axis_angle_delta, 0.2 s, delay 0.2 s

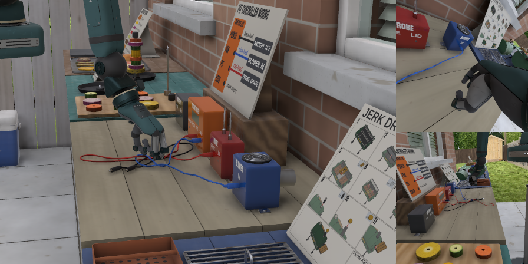R 222 -469 76, 5 9 -99, 19 -98 -8, 13, tips 18 27 106, 17 66 108, 6 43 74. Base. Camera -503 -1612 514, 58 77 -26, 80 -60 1

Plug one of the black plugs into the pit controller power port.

position: -2.0 7.3 -0.2; rotation: -0.44 0.40 0.81 17.4; thumb: 0.0 0.0 0.0; index: 0.0 0.1 0.0; middle: 0.0 0.0 0.0
base: 0.0 0.0 0.0
